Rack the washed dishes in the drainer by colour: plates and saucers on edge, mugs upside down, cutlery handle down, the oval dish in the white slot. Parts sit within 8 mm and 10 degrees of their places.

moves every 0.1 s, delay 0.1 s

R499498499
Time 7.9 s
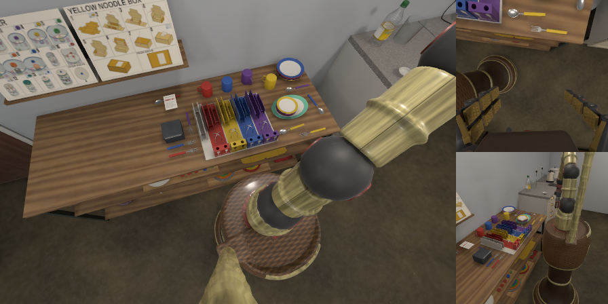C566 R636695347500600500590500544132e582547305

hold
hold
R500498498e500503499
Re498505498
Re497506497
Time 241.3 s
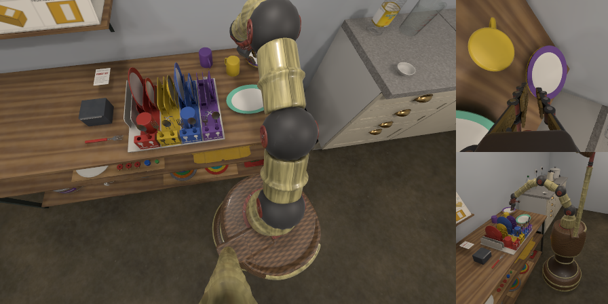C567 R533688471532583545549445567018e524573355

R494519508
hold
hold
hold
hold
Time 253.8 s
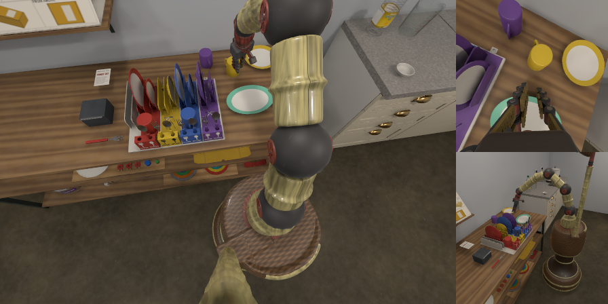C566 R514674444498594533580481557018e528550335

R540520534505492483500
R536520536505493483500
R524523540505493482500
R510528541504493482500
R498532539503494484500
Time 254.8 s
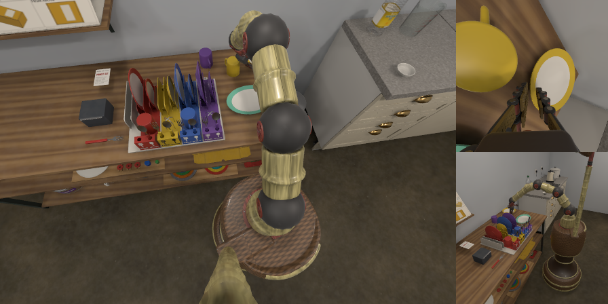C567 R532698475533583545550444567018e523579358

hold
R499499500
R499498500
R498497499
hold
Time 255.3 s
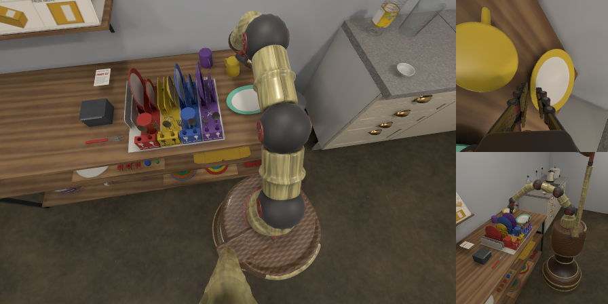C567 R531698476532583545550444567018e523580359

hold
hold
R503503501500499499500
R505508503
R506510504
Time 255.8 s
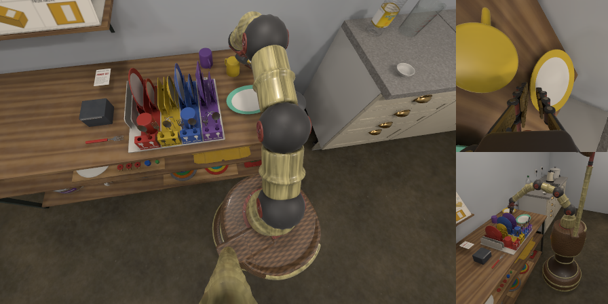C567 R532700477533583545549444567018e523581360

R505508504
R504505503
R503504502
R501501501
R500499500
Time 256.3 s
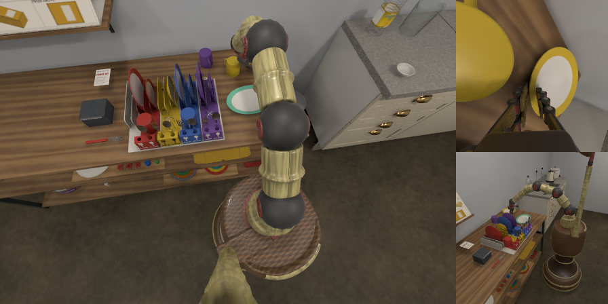C567 R534704479533583545549444567018e524585362

hold
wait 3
R500497498
R500497497
hold
hold
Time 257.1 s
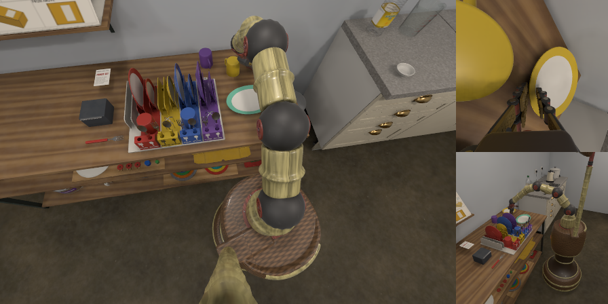C567 R534703478533583546548444567018e524584362

hold
R500498499500500500482
hold
hold
hold
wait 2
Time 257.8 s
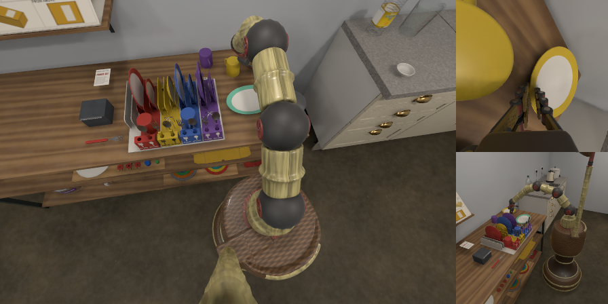C567 R534703478533583546548444567011e524584362

hold
hold
R500497499
R501488498
R502478499
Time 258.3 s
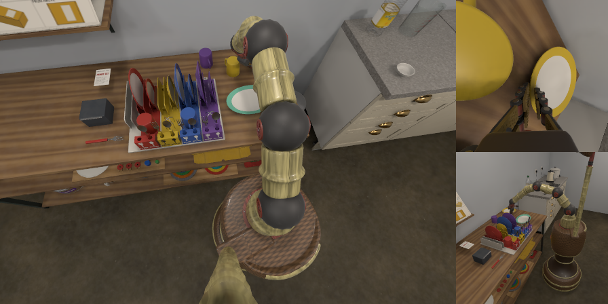C567 R534702479534582546548443566010e524584362

R504468501
R505462505
R507459507
R507459508
R508457509
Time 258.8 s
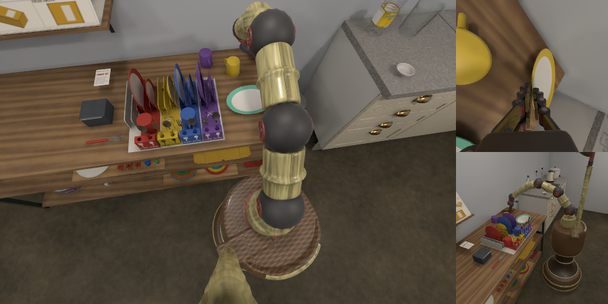C567 R537684482533582546548443567003e526575358

R505456508499500500500
R491457500
R474459490501500500500
R460461482503503505500
R457461480504506511500
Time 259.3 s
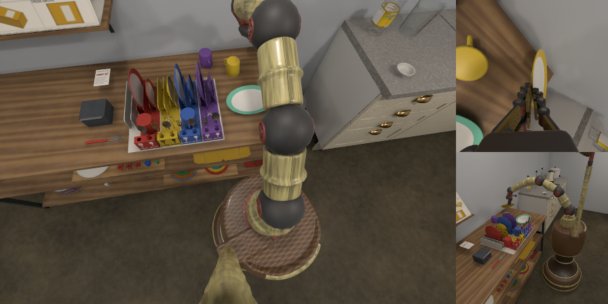C567 R530664480531584545551445566003e524566352

R456463480504508514500
R456464481504509515500
R455464480505509516500
R455464480505509516500
R455463480504508516500
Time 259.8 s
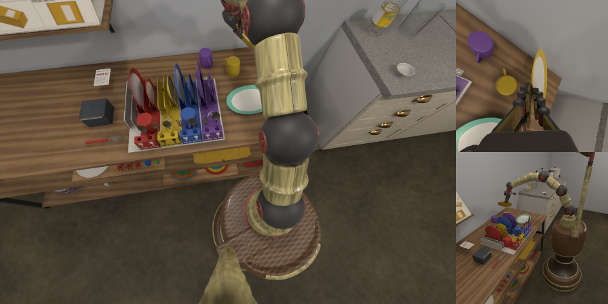C567 R508647470515587548573457554003e521554340

R455464480503508516500
R454465480503508515500
R454465480502507515500
R453465480501507515500
R453466480500507515500
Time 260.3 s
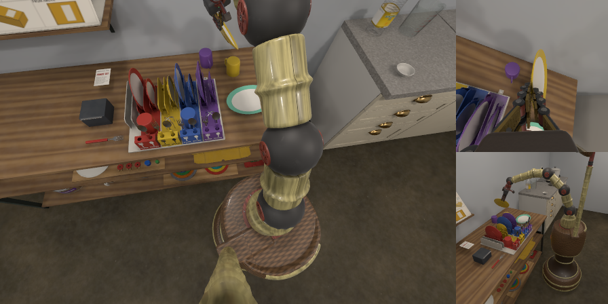C567 R485630461499587549588478542003e518546329

R453468480499506514500
R453469481499505514500
R453470481497505513500
R452469480496505512500
R451471480494504511500
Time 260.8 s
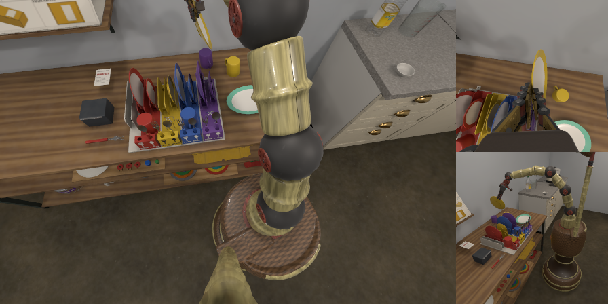C566 R463617452485587546594498534003e515543324

R451473480493503511500
R450475480492502511500
R451477479491502510500
R451481475489502508500
R452487471488501507500
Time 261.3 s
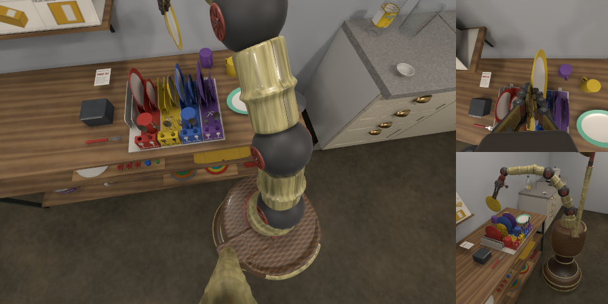C566 R435604440471590532594521527003e507545326

R456499466488500506500
R462511463489500506500
R477526461492500504500
R489537462
R498544464
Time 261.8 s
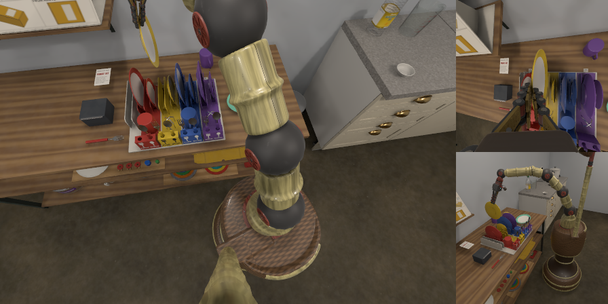C567 R419611424465592517592531523003e502546325

R501545466
R502545474
R502540482
R502524491
R502507497
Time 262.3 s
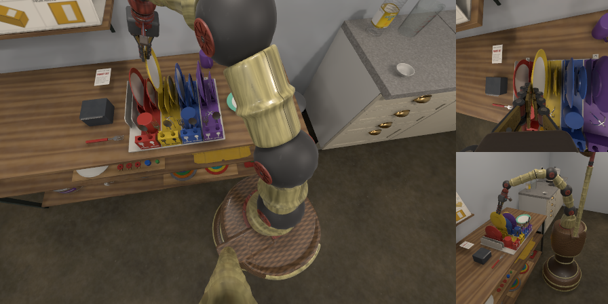C566 R419635411465592517592531523003e504543317

hold
hold
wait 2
R503497500
hold
R503497500
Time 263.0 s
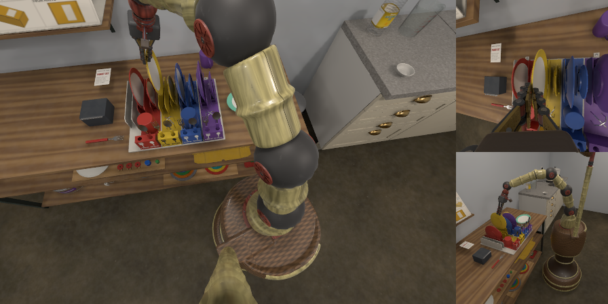C566 R419634411465592517592531523003e504543317

hold
hold
R500507501501499502500
R498516503500499504500
R501523502500499504500
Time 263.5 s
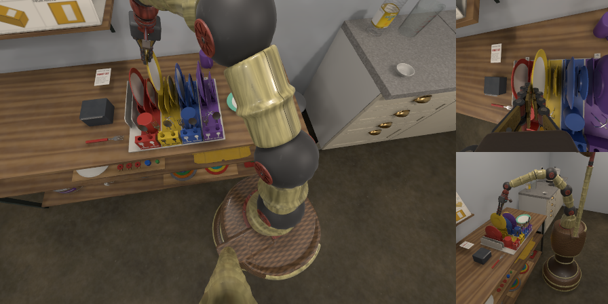C566 R418638412463591517591533524003e504544318

R504522502
R506522499
R506522499
R504523499
R502523500
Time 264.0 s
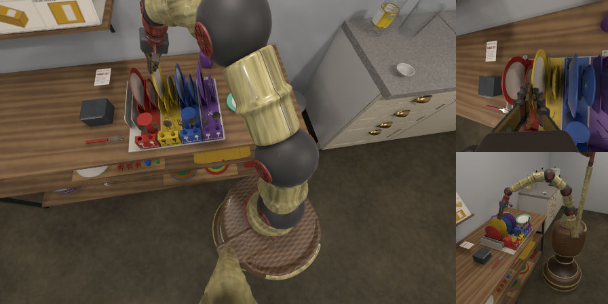C566 R420650412461590517591535524003e503547321

R501520499
R500513499
R501506498
hold
hold
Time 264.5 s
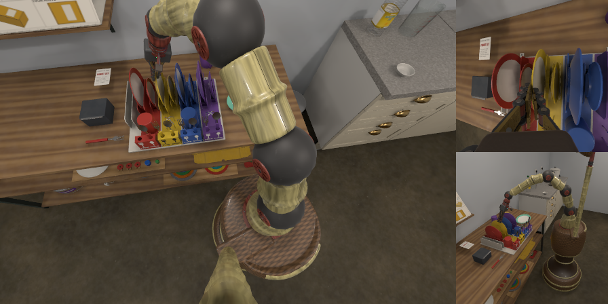C566 R420658412461590517591535524003e502549322

hold
R501498500500500500512
hold
hold
hold
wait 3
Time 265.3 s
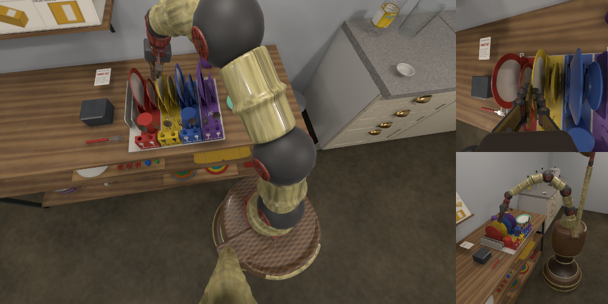C566 R419658412461591517591535524003e501549323

hold
hold
hold
R502497499
R505491498
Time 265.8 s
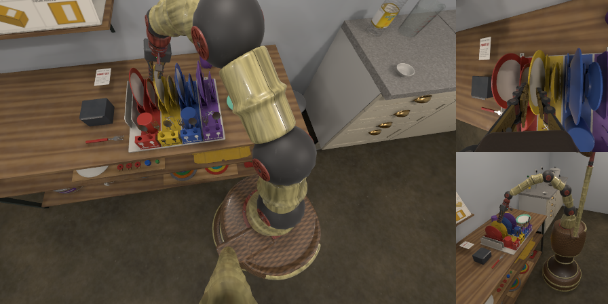C566 R420658412461591517591535524018e501549322

R508484497
R510479496
R510479495
R507486497
hold
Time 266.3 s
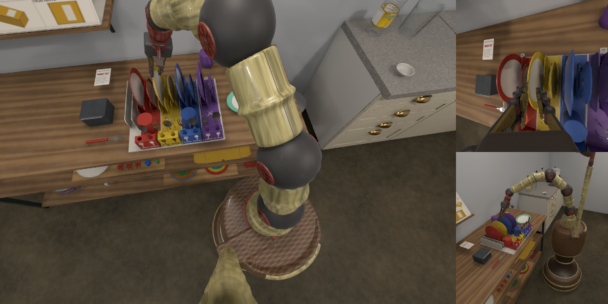C566 R423650410461590517591535524018e504546319

hold
hold
R506480506502500499540
R513465513504500498540
R524466525505500497540
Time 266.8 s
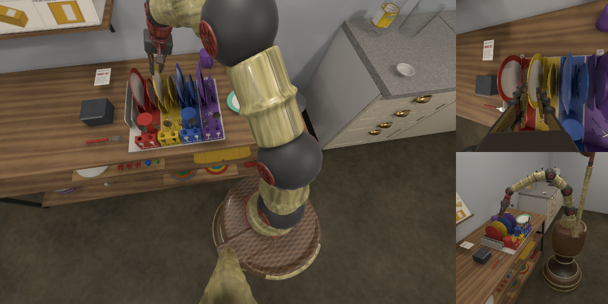C566 R425643413462590519591533525018e507543317

R535485533504500496540
R540500539504500496540
R542507539505501496540
R543510536505501496540
R543510534504501496540
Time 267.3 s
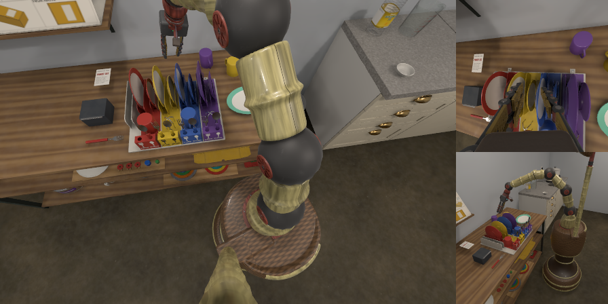C566 R441642430468591525593525527044e510545322

R543511534503501496540
R543514535502502495536
R543515534500502495500
R543516533499502495500
R544518531498502494500
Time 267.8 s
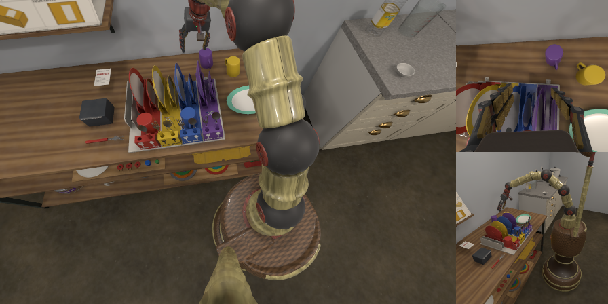C566 R465650449476593528595517525093e515552336

R543519530497502494500
R543521528496502494500
R543524526494502494500
R543528523493503493500
R542531520492503493500
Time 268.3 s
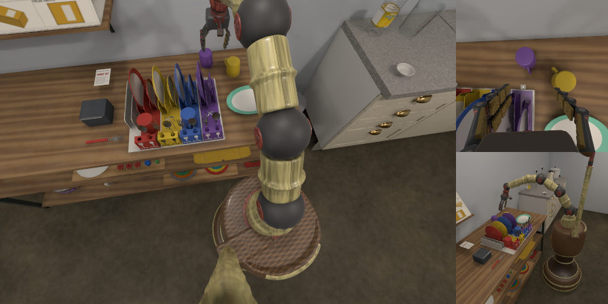C567 R484661463486597520597510521094e518562348

R540534515491502493500
R539535512490502493500
R534537510490502494500
R528535508491502494500
R516522504495502496500
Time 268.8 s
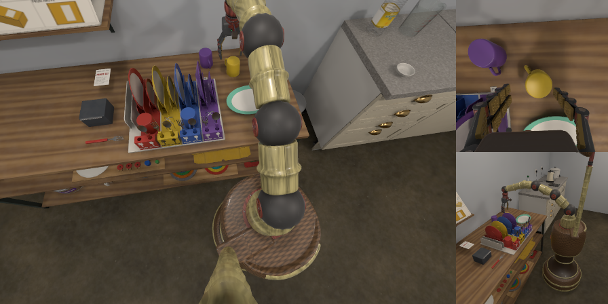C567 R504681470498600502599502516094e522588368

R506507500
hold
hold
R499498499500500500500
hold
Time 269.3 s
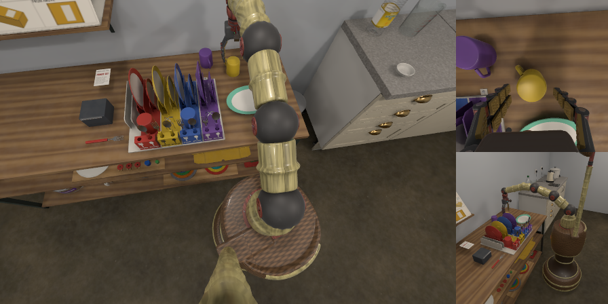C567 R506683471500600501599500515094e522590369

R499504500
R499513499500500500500
R498520499
R499522499
R499516499500500500500
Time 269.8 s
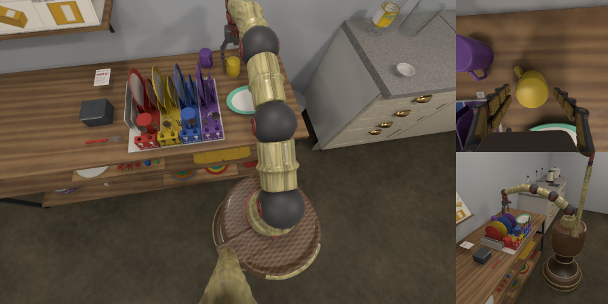C567 R506691472500600500599500515094e522595371

hold
hold
R500497498
hold
hold
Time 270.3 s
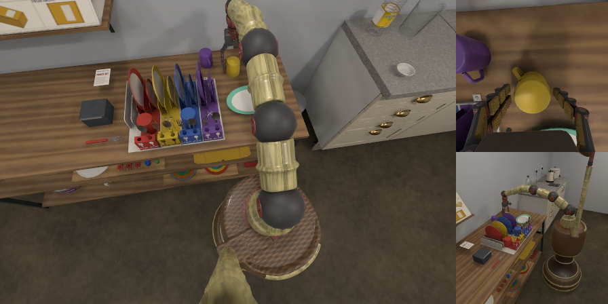C567 R506693472500600500599500515094e522596371

hold
R499498497
hold
hold
hold
R499498499500500500460
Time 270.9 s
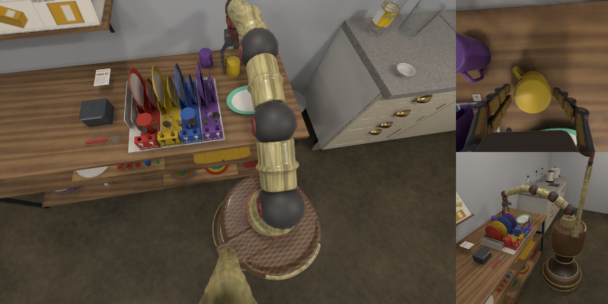C567 R505693471500600500599500515094e522595371

R499498499500500500460
R499498498500500500460
R500498498
R500498498500500500460
R500498498500500500460
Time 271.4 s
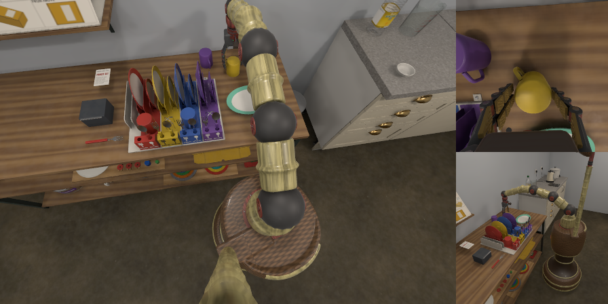C567 R505693471500600499599500515074e522596371

R500498498500500500460
R500498498500500500490
R500498498500500500490
R500498498500500500490
R499496498
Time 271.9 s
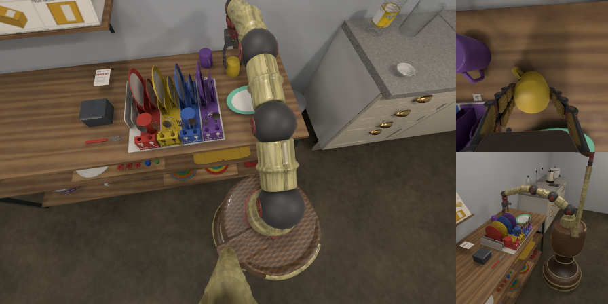C567 R505693471500600499599500515073e522596371

R498486497500498500500
R497473494500495500500
R495462486500489501500
R492458477500483501500
R490458472500481501500
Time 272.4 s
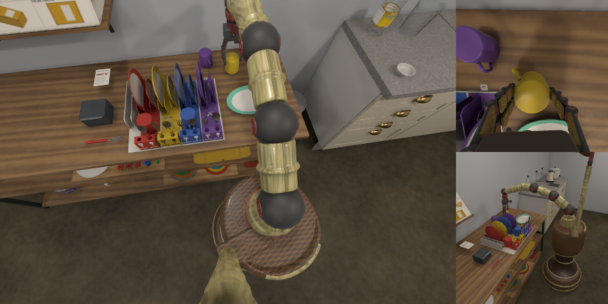C567 R504683468499600499597501526073e522589368

R489459471500480501500
R489461471499480501500
R490461472499480501500
R490461471500480501500
R489461470500480501500
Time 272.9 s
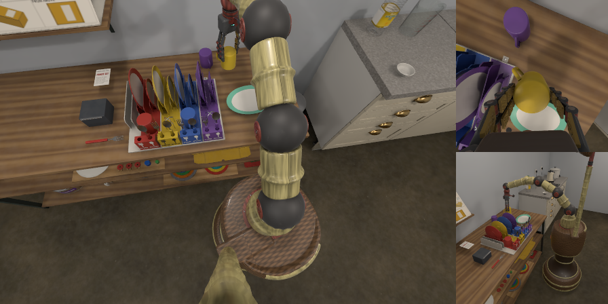C567 R499662453497600499580503560073e521566353

R489460469500481500500
R488460470499481500500
R487461470499480501500
R486462470499480501500
R485463468500480501500
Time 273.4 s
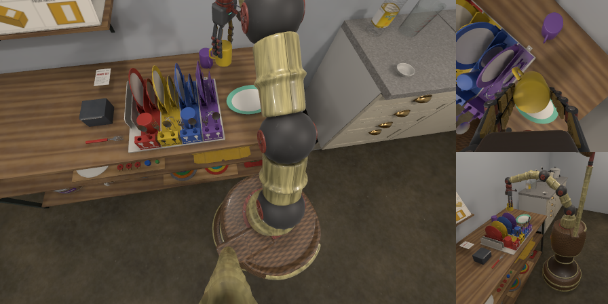C567 R493643438497600498554503584073e520552339

R484464467500480501500
R482465466500480501500
R480467465500480501500
R477470465500480501500
R475473464500480501500
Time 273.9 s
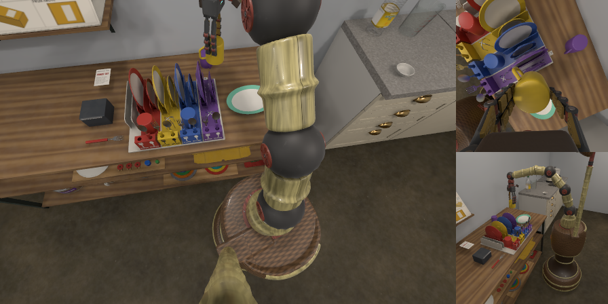C566 R483627421496600498521503598073e519541324

R472478464500481501500
R469482464500481501500
R466489464500480500500
R465496464500480500500
R464505466500480501500
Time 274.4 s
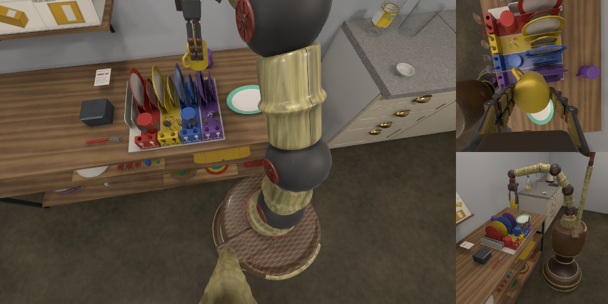C566 R469620405496600498490502599073e517537314

R464513469500480501500
R465521472500480501500
R466528475501481501500
R469533479501481501500
R472536481501480500500
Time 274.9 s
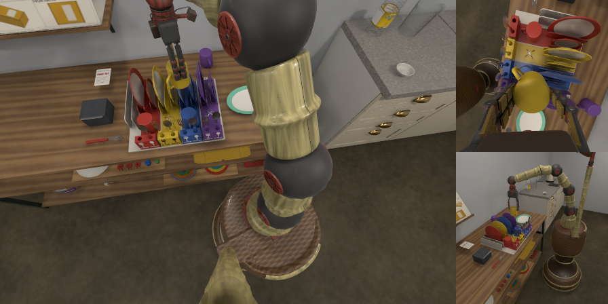C566 R449633390497600498453501588073e510537308

R473539484501480500500
R474542486501481500500
R475543487501481500500
R476542487501480500500
R476542487501480500500
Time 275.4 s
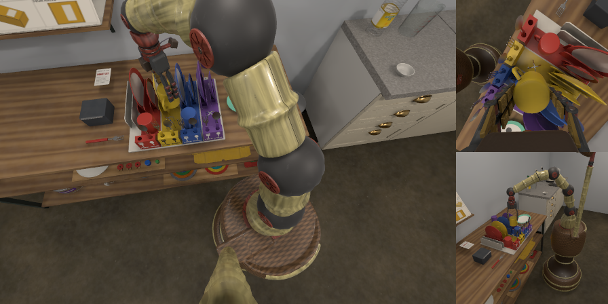C566 R437652383499600498428500569073e503541311

R477542488501481500500
R481541490501484500500
R487537493501487500500
R495523496501492500500
hold
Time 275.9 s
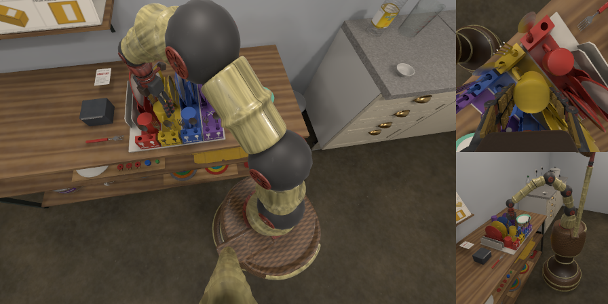C566 R427675378501600500411501545073e492550315

R502497500500500501500
hold
hold
hold
hold
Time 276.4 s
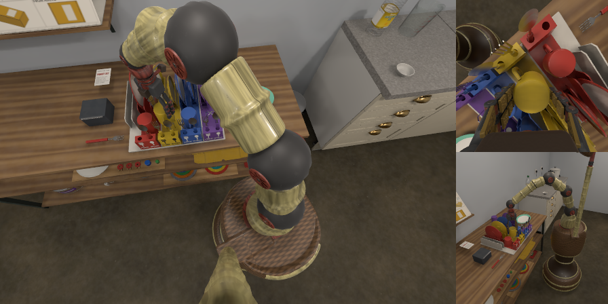C566 R427675378500600500411500545073e492550316

hold
R502497500
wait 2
R502498500
hold
R502501500
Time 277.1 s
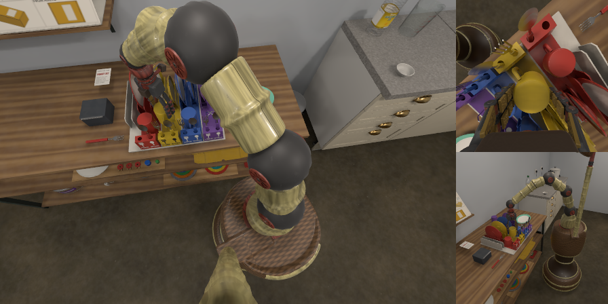C566 R427674378500600500411500545073e492550316

R503505499499500499500
R504513499
R503519500
R502523500
R502524499
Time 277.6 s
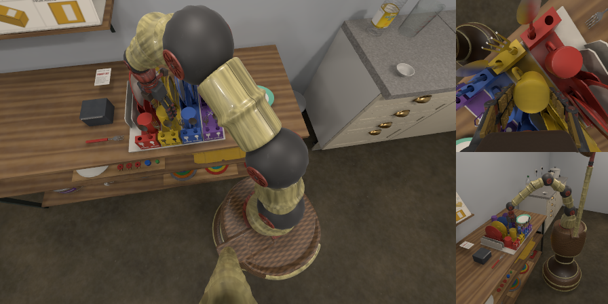C566 R428683379501600499411502545073e489554318

R501521499
R501517499
R501510500
hold
hold
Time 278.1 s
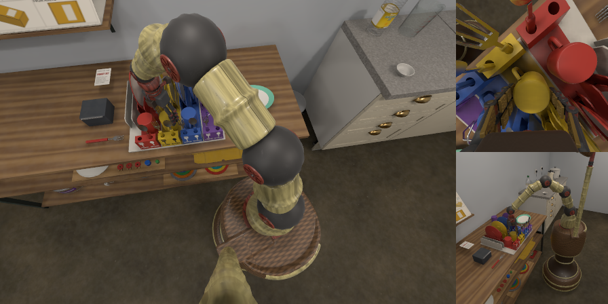C566 R428690379501600499411501545073e487557321

R502500499500500500518
hold
hold
hold
hold
hold
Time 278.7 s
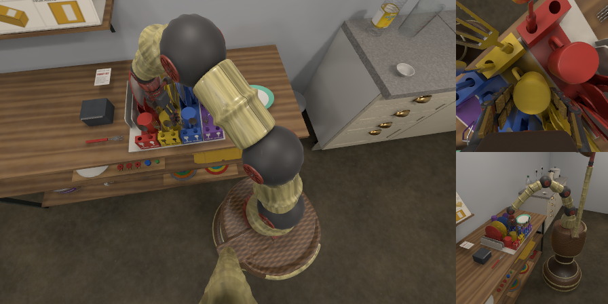C566 R428691378501600499411502545087e487557321

hold
hold
R501496500
R501484500
R500469501
R498456502499498501500
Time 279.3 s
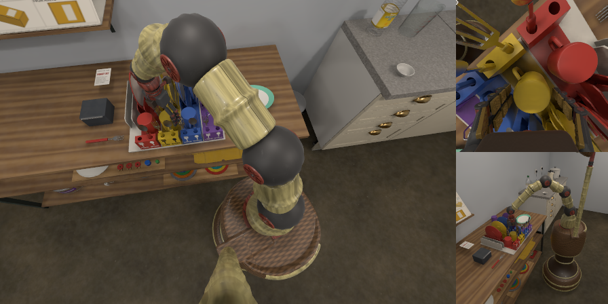C566 R428687378501600499411501545091e489555319

R496451504497496501500
R491446507496495502500
R488445511496495502500
R489446518497495502500
R494450527497495501500
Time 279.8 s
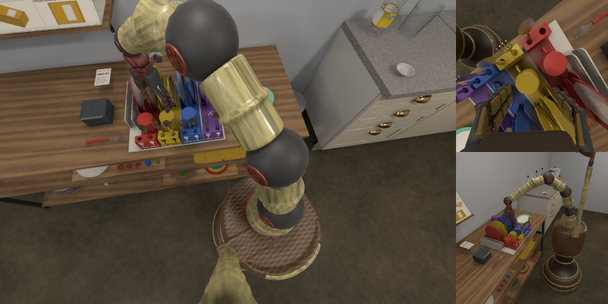C566 R423662382498600494408501539091e492549318

R501459539498496501500
R509470549499496501500
R515481554500496501500
R518487556502496501500
R520492556504497500500
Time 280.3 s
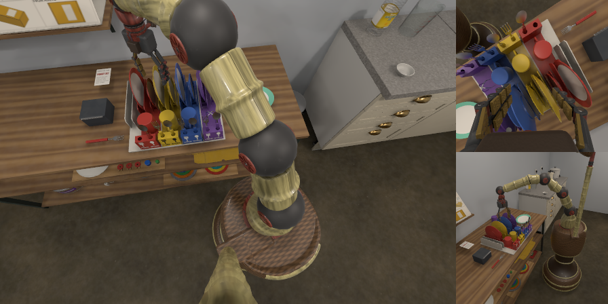C566 R425645404497600492405500531091e492556331

R521496556505497500500
R522500556506498499500
R523503556507498499500
R524507555509498498500
R526510554511499498500
